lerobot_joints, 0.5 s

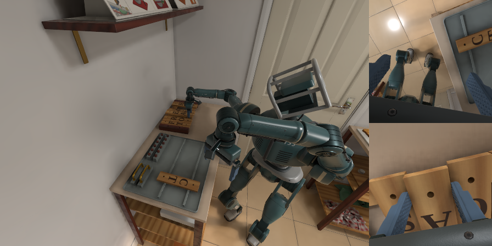R joints 99 131 -93 87 -96 92 9, 70 -702 63, 1 -2 -100, 79 61 -1, 58. L joints 138 -10 -127 46 -27 99 -136, 480 -34 359, 0 0 -100, 0 -100 0, 110. Torso joints 360. Base. Camera 814 199 854, -48 -63 -60, -79 61 -1
{"right_j1.pos": 98.6, "right_j2.pos": 130.6, "right_j3.pos": -93.1, "right_j4.pos": 87.1, "right_j5.pos": -96.3, "right_j6.pos": 92.2, "right_j7.pos": 8.7, "right_grip.pos": 53, "left_j1.pos": 138.5, "left_j2.pos": -9.6, "left_j3.pos": -127.3, "left_j4.pos": 45.9, "left_j5.pos": -27.2, "left_j6.pos": 98.8, "left_j7.pos": -136.5, "left_grip.pos": 100, "t1.pos": 360.0, "forward.pos": 0.0, "left.pos": 0.0, "turn_left.pos": 0.0}

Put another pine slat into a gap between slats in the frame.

{"right_j1.pos": 98.4, "right_j2.pos": 129.0, "right_j3.pos": -95.2, "right_j4.pos": 84.8, "right_j5.pos": -95.6, "right_j6.pos": 92.1, "right_j7.pos": 8.2, "right_grip.pos": 44, "left_j1.pos": 138.5, "left_j2.pos": -9.6, "left_j3.pos": -127.3, "left_j4.pos": 45.9, "left_j5.pos": -27.2, "left_j6.pos": 98.8, "left_j7.pos": -136.5, "left_grip.pos": 100, "t1.pos": 360.0, "forward.pos": -0.2, "left.pos": -0.1, "turn_left.pos": 0.0}
